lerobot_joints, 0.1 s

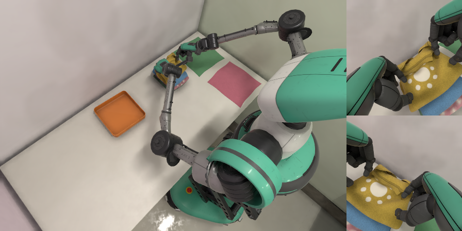R joints 110 50 -132 94 62 -18 64, 597 -208 128, 8 23 -97, 99 13 11, 14, tips 15 26 125, 15 67 126, 7 43 74, -10 40 66, -22 39 60. L joints 56 9 -59 77 26 -60 49, 593 -91 123, 4 -25 -97, -98 20 -9, 14, tips 15 -27 124, 15 -67 125, 7 -44 74, -10 -41 66, -22 -39 59. Torso joints 277. Base. Camera 129 458 992, 26 -39 -88, -71 -69 10
{"right_j1.pos": 109.5, "right_j2.pos": 50.1, "right_j3.pos": -132.1, "right_j4.pos": 93.5, "right_j5.pos": 62.1, "right_j6.pos": -18.5, "right_j7.pos": 64.4, "right_grip.pos": 15, "right_thumb_x.pos": 14.8, "right_thumb_y.pos": 26.0, "right_thumb_z.pos": 124.6, "right_index_x.pos": 15.0, "right_index_y.pos": 66.8, "right_index_z.pos": 125.9, "right_middle_x.pos": 6.7, "right_middle_y.pos": 43.3, "right_middle_z.pos": 74.4, "right_ring_x.pos": -9.9, "right_ring_y.pos": 40.5, "right_ring_z.pos": 66.3, "right_little_x.pos": -21.6, "right_little_y.pos": 38.8, "right_little_z.pos": 60.0, "left_j1.pos": 56.1, "left_j2.pos": 8.9, "left_j3.pos": -58.9, "left_j4.pos": 76.8, "left_j5.pos": 26.2, "left_j6.pos": -59.9, "left_j7.pos": 49.4, "left_grip.pos": 14, "left_thumb_x.pos": 14.7, "left_thumb_y.pos": -26.7, "left_thumb_z.pos": 124.3, "left_index_x.pos": 15.2, "left_index_y.pos": -66.9, "left_index_z.pos": 125.3, "left_middle_x.pos": 6.6, "left_middle_y.pos": -43.9, "left_middle_z.pos": 74.2, "left_ring_x.pos": -9.6, "left_ring_y.pos": -40.6, "left_ring_z.pos": 65.9, "left_little_x.pos": -21.5, "left_little_y.pos": -39.2, "left_little_z.pos": 59.0, "t1.pos": 277.1, "forward.pos": 0.0, "left.pos": 0.0, "turn_left.pos": 0.0}

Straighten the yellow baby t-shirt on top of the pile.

{"right_j1.pos": 107.5, "right_j2.pos": 49.1, "right_j3.pos": -131.1, "right_j4.pos": 91.9, "right_j5.pos": 65.3, "right_j6.pos": -18.7, "right_j7.pos": 61.5, "right_grip.pos": 15, "right_thumb_x.pos": 15.0, "right_thumb_y.pos": 26.0, "right_thumb_z.pos": 124.6, "right_index_x.pos": 14.8, "right_index_y.pos": 67.0, "right_index_z.pos": 125.9, "right_middle_x.pos": 6.6, "right_middle_y.pos": 43.3, "right_middle_z.pos": 74.0, "right_ring_x.pos": -9.9, "right_ring_y.pos": 40.4, "right_ring_z.pos": 65.9, "right_little_x.pos": -21.4, "right_little_y.pos": 38.8, "right_little_z.pos": 60.0, "left_j1.pos": 56.1, "left_j2.pos": 7.9, "left_j3.pos": -59.1, "left_j4.pos": 74.2, "left_j5.pos": 27.2, "left_j6.pos": -59.6, "left_j7.pos": 48.5, "left_grip.pos": 14, "left_thumb_x.pos": 14.8, "left_thumb_y.pos": -26.6, "left_thumb_z.pos": 124.3, "left_index_x.pos": 15.1, "left_index_y.pos": -66.3, "left_index_z.pos": 125.5, "left_middle_x.pos": 6.5, "left_middle_y.pos": -43.9, "left_middle_z.pos": 74.3, "left_ring_x.pos": -9.6, "left_ring_y.pos": -40.6, "left_ring_z.pos": 66.0, "left_little_x.pos": -21.0, "left_little_y.pos": -39.6, "left_little_z.pos": 58.3, "t1.pos": 278.1, "forward.pos": 0.0, "left.pos": 0.0, "turn_left.pos": 0.0}
